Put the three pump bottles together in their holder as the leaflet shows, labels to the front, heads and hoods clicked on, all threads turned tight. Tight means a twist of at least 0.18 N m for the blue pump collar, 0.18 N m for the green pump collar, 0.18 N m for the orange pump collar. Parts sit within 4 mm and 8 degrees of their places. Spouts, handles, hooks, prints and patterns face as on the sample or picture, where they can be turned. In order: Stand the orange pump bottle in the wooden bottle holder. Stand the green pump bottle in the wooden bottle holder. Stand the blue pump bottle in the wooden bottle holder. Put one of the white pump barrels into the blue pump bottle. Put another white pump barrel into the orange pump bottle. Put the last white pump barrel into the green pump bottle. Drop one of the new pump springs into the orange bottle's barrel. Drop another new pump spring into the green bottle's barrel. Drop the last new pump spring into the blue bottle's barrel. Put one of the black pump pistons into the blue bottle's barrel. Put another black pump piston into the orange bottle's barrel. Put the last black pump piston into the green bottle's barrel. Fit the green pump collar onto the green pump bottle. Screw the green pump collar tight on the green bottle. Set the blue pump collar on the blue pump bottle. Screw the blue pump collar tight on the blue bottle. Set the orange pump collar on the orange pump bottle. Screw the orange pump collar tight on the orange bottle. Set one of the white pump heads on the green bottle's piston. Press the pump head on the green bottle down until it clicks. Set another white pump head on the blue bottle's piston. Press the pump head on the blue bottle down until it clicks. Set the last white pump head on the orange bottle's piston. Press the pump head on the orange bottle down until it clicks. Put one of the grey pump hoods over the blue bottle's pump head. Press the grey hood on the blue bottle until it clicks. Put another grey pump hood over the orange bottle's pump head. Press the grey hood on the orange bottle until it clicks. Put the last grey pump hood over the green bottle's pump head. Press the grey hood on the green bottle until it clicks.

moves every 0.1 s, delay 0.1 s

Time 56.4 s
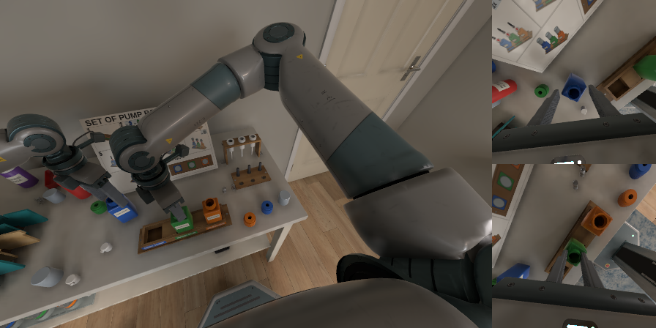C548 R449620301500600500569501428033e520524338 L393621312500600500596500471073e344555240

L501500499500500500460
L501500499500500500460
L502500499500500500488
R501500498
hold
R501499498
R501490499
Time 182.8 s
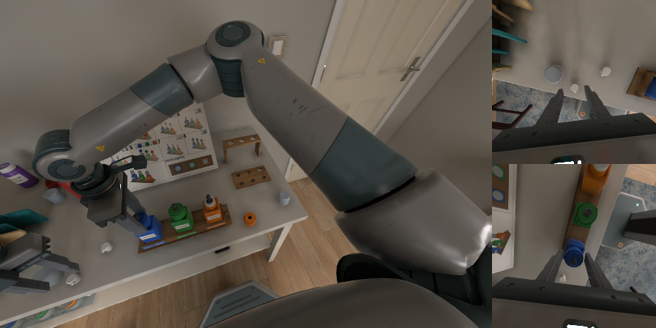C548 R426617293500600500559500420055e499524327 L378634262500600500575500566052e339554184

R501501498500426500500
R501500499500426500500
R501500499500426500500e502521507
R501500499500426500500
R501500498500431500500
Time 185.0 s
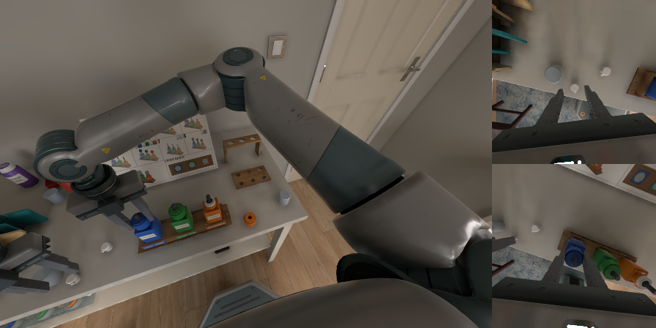C548 R426617293500600500588500547042e500532330 L378634262500600500575500566052e339554184

R501501499500570500500
R501501499500572500500
R501501499500573500500
R502500499500574500500
R502500498500574500500e497493496
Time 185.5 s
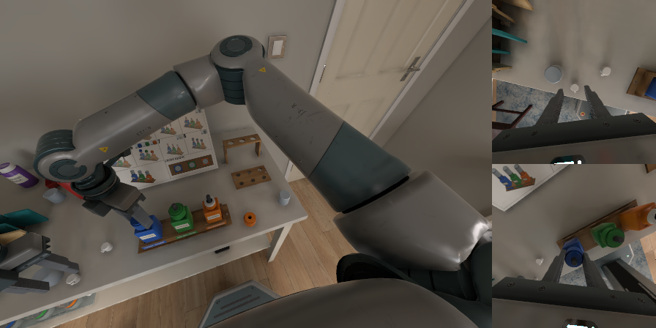C548 R426617293500600500592500460042e500527329 L378634262500600500575500566052e339554184

R502501498500574500500
R501501498500574500500
R501500499500574500500
R501500499500574500500
R501500499500574500500e497491494
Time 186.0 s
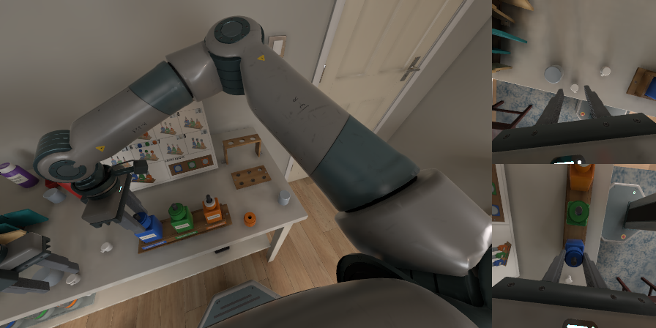C548 R426617293500600500517500401042e499521326 L378634262500600500575500566052e339554184

R501500499500574500500
R502500499500574500500
R502500498500574500500
R502500498500574500500
R501500498500574499500e492488488
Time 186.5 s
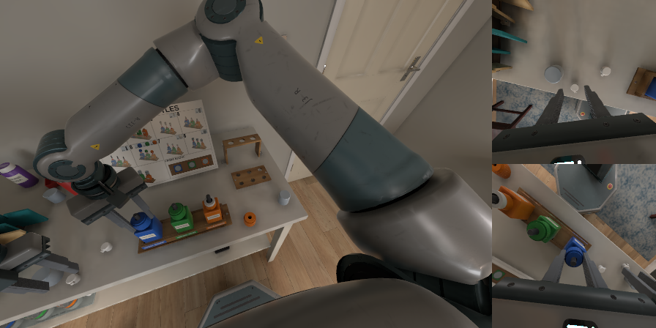C548 R426617293500600500427500432042e498513321 L378634262500600500575500566052e339554184

R501501499500574500500
R501501499500574500500
R501500499500569500500
R501500499500561500500
R501500499500546500500
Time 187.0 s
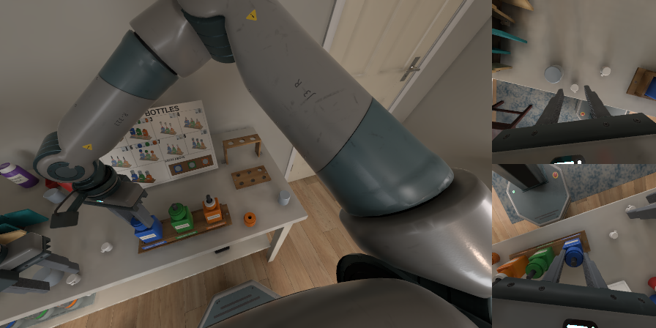C548 R426618293500600500403500523042e495503314 L378634262500600500575500566052e339554184

hold
hold
R502500499500505500500
hold
hold
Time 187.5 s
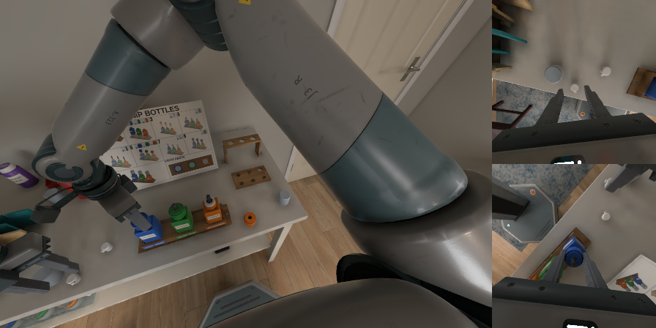C548 R426618293499600500419500559042e494499309 L378634262500600500575500566052e339554184

hold
R502500499500500499512
hold
hold
hold
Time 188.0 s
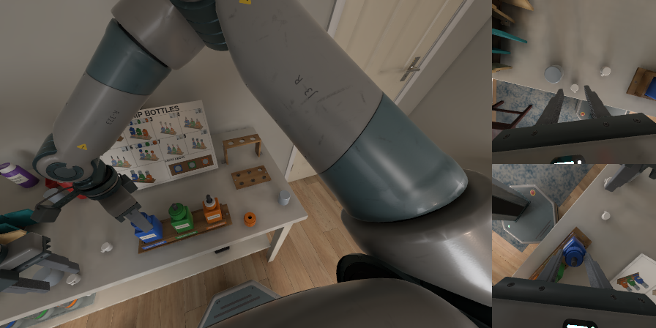C548 R426617293500600500420500560054e494499310 L378634262500600500575500566052e339554184

R500500498500493500500
R500500498500481501500
R501500499500465501500
R501500499501450501500
R501500499501439500500
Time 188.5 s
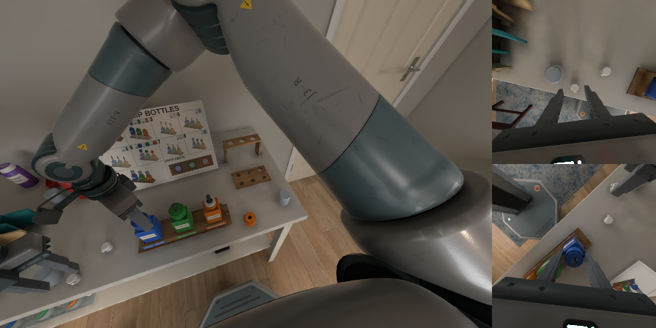C548 R426618293500600499411500546054e495501311 L378634262500600500575500566052e339554184

R501501499501433500500
R501501499500430500500
R501500499500430500500
R502500499500429500500
R501500499500429500500
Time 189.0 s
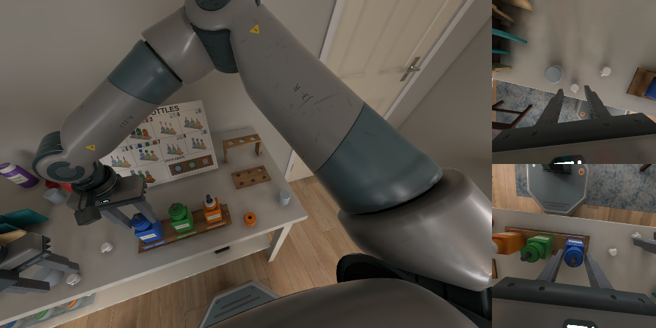C548 R426618293500600500407500462054e497510319 L378634262500600500575500566052e339554184

R501500499500429500500
R501500499500429500500
R501501499500429500500e505529515
R501501498500429500500
R501501499500429500500
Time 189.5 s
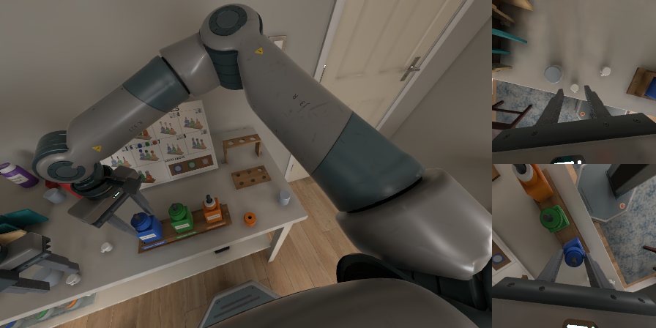C548 R426617293501600500486500401054e499520325 L378634262500600500575500566052e339554184

R501500498499430500500
R502500499500430500500
R502500499500429500500
R501500499500429500500e503524509
R501500498500429500500
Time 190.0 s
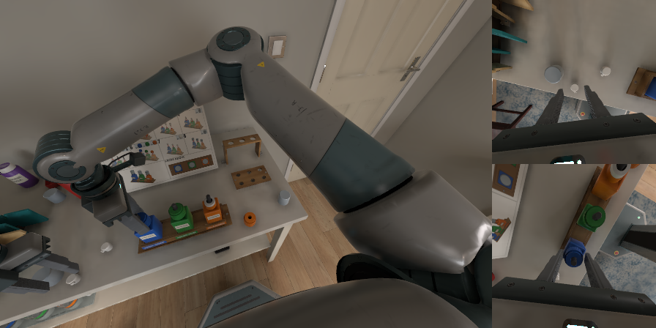C548 R426617293500600500566500425054e499525328 L378634262500600500575500566052e339554184

R501500499500429500500
R501501499500429500500
R501501499500429500500
R501501499500429500500e501519505
R501500499500429500500
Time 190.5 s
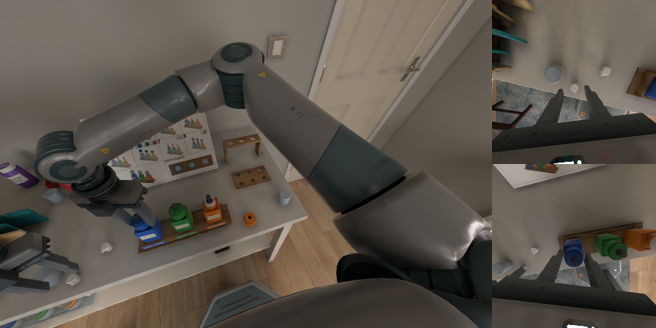C548 R426617293500600500598500519054e500532330 L378634262500600500575500566052e339554184

R501500498500429500500
R501500498500434500500
R502501499500442500500
R501500499500456500500
R501500499500473500500
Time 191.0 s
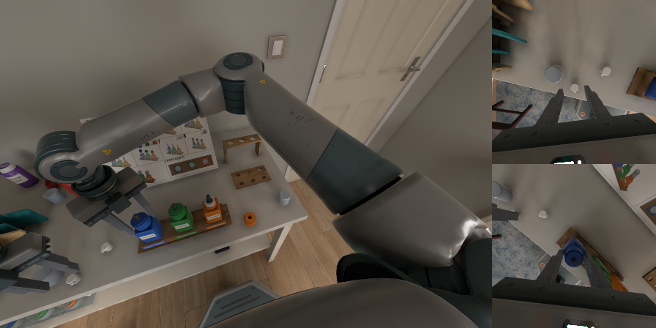C548 R426617293500600500553500585054e500535331 L378634262500600500575500566052e339554184

hold
hold
hold
hold
hold
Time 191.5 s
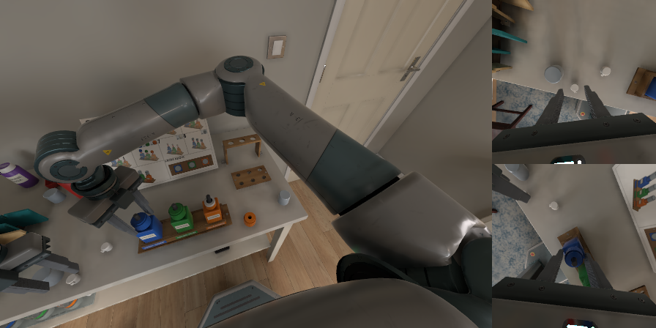C548 R426617293500600500532500595054e500536331 L378634262500600500575500566052e339554184

R502500499500500500483
hold
hold
hold
R501500499500507500500
R501500499500519500494
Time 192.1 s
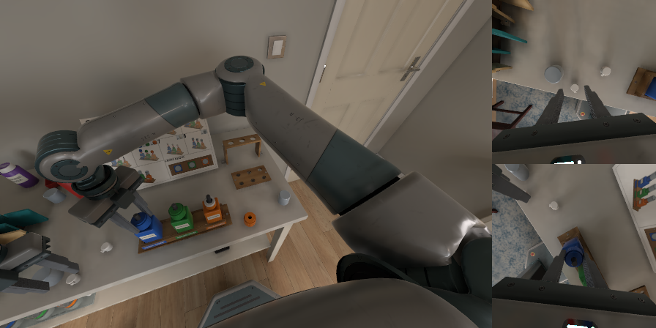C548 R426617293500600500533500594042e501536331 L378634262500600500575500566052e339554184

R501500498500536500500
R502500498500551500500e500499500
R502500498501562500500
R502500498500568500500
R501501499500571500500
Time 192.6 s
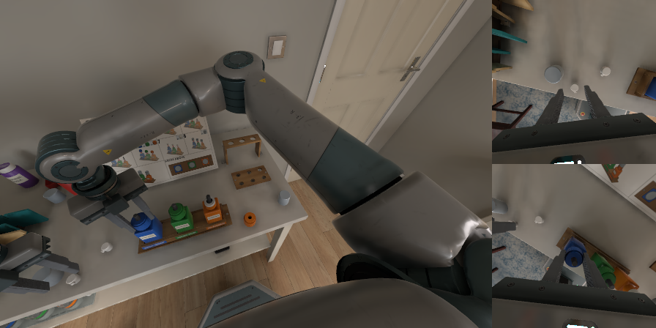C548 R426618293500600500577500563042e500534330 L378634262500600500575500566052e339554184

R501501499500572500500
R501500499500572500500e499495498
R502500499500572500500
R502500499500572500500
R502500499500572500500
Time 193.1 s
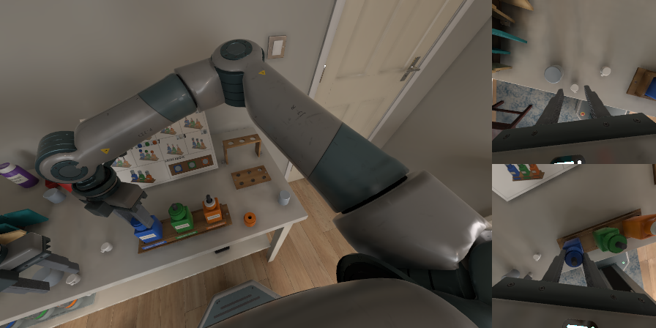C548 R426618293500600500593500464042e500528329 L378634262500600500575500566052e339554184

R502500499500572500500
R501500499500572500500
R501500498500572499500e497491495
R501500498500572499500
R502500498500572499500
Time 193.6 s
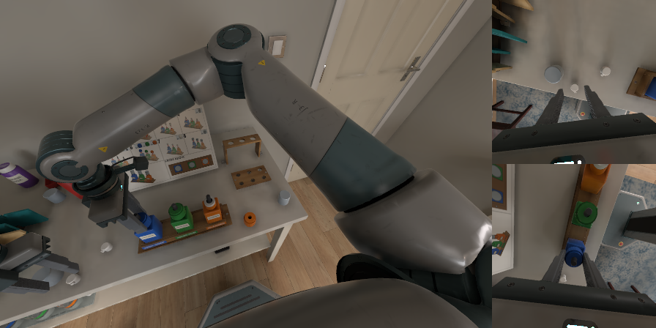C548 R426618293500600500532500405042e500524327 L378634262500600500575500566052e339554184

R502500498500573500500
R502500499500573500500
R501500499500572500500
R501500499500572500500
R501500498500572500500
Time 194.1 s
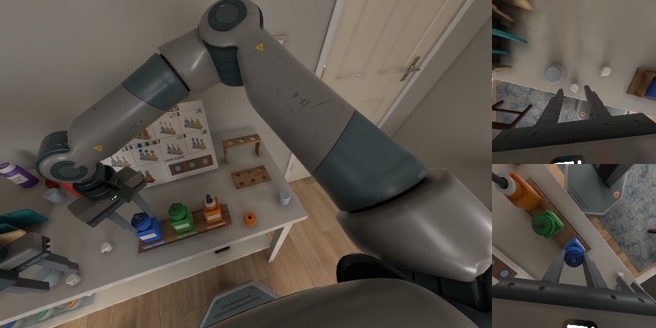C548 R426618293500600500433500426042e498515322 L378634262500600500575500566052e339554184

R501500498500572500500
R501500499500572500500e493488488
R501500499500569500500
R502500500500561500500
R502500500500551500500
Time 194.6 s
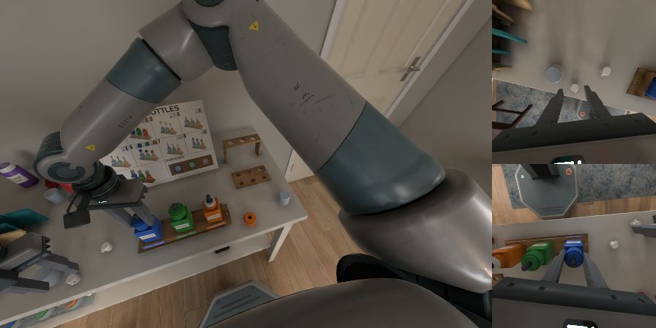C548 R426618293500600499400500500043e496507317 L378634262500600500575500566052e339554184

R502500500500540500500
R502500500500531500500
R502500498500523500500
R502500498500516500500
hold
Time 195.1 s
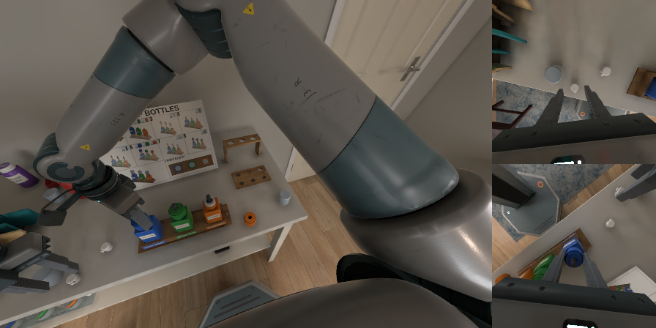C548 R426618293500600499410500545043e495502313 L378634262500600500575500566052e339554184

hold
hold
hold
hold
R502500500501501499524
hold
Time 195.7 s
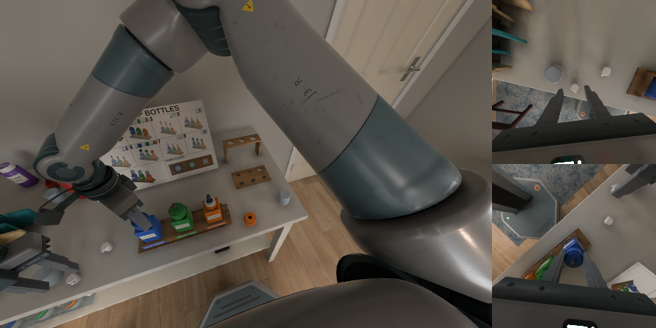C548 R426618293499600499413500549042e495501312 L378634262500600500575500566052e339554184

hold
R501500499500501500500
R501494499
R501483499
R502469501500497500500
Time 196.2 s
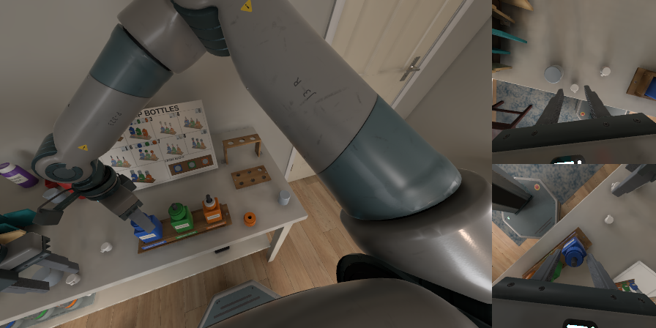C548 R426617293500600500414500551066e495500311 L378634262500600500575500566052e339554184

R503457505499493499500
R508453515497488499500
R515457529496484498500
R527468541495480498500
R540481548494478498500
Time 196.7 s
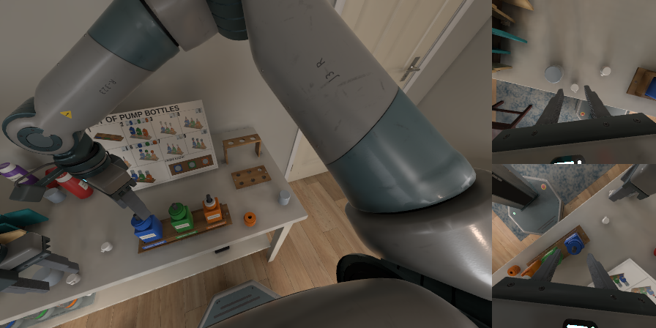C548 R427603298501600498409502541066e502496315 L378634262500600500575500566052e339554184

R552492548494477498500
R560500545494477498500
R565505540494477498500
R568508536493477498500
R571512530493477499500
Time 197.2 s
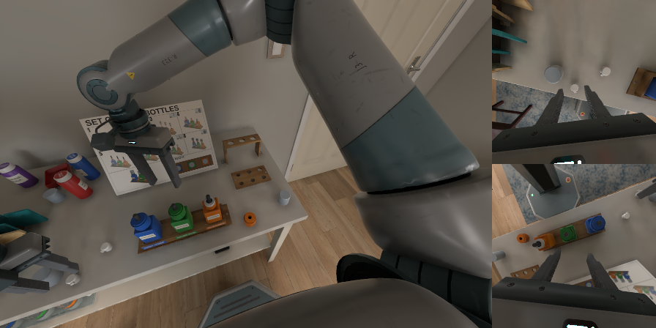C548 R448599317506599490401507509066e528503332 L378634262500600500575500566052e339554184

R573515525493477499500
R575519518493477499500
R575522510493478500500
R573527501493478500500
R570532491493478500500
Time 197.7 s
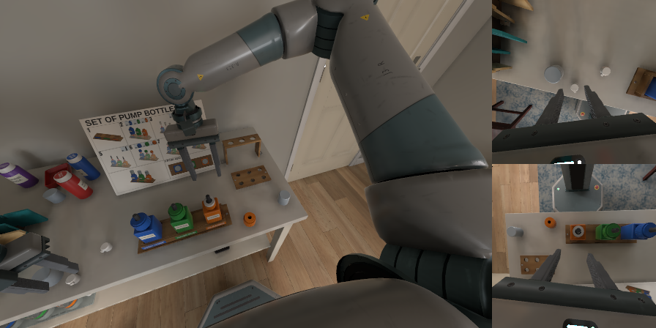C548 R476605325510598483403506478066e554512341 L378634262500600500575500566052e339554183

R563538479492478500500
R553543468492479501500e528538512
R542546463493481501500e516538511
R532545464494485501500e507536510
R524540469496490501500
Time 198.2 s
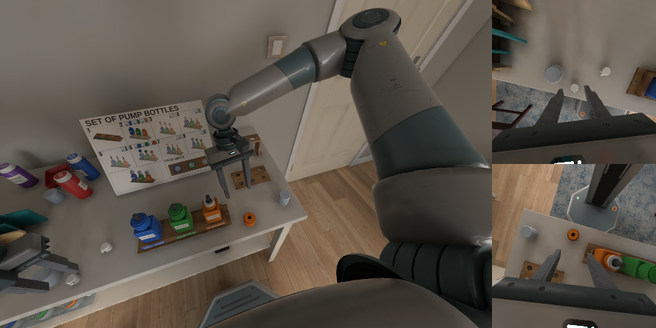C548 R498620317515596477413502451066e566523345 L378634262500600500575500566052e339554183

R518533476
R513524483
hold
R504507494
hold
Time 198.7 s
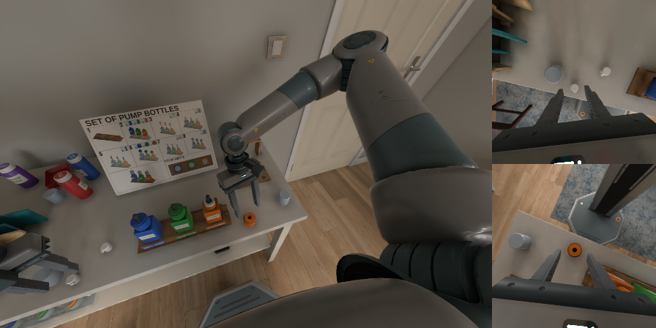C548 R503631309516595475416500445066e567529346 L378634262500600500575500566052e339554183

hold
hold
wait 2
R501510497
R502519494
R503526492
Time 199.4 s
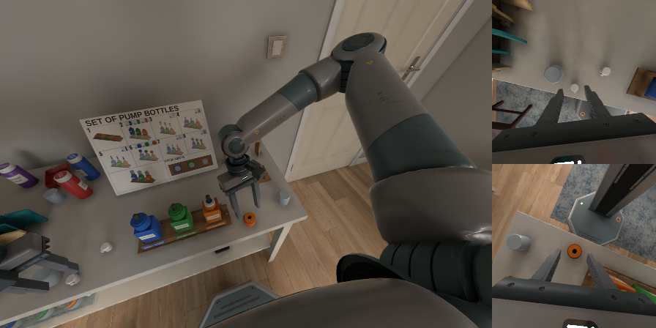C548 R504632309516595475416500445066e567530346 L378634262500600500575500566052e339554184

R504527492
R505525492
R505522493
R504516495
hold
